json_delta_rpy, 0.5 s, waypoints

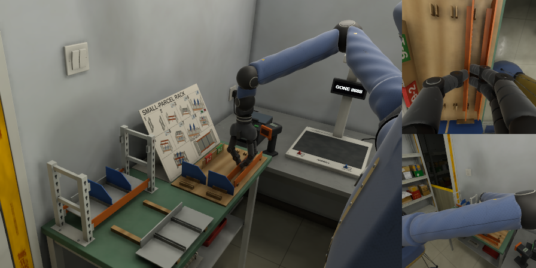R 606 -413 36, -7 0 -100, -100 -1 7, 0, tips 0 -11 177, 15 9 177, -15 9 177. Base. Camera 150 787 769, 43 -79 -44, -86 -51 6

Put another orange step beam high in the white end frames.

{"arm": {"position": {"x": 0.6, "y": -0.5, "z": 16.5}, "rotation": {"roll": -0.3, "pitch": -0.2, "yaw": 0.0}, "thumb": {"thumb_x": 0.0, "thumb_y": 20.9, "thumb_z": -11.9}, "index": {"index_x": 0.0, "index_y": -15.6, "index_z": -8.1}, "middle": {"middle_x": 0.0, "middle_y": -15.2, "middle_z": -7.5}}}
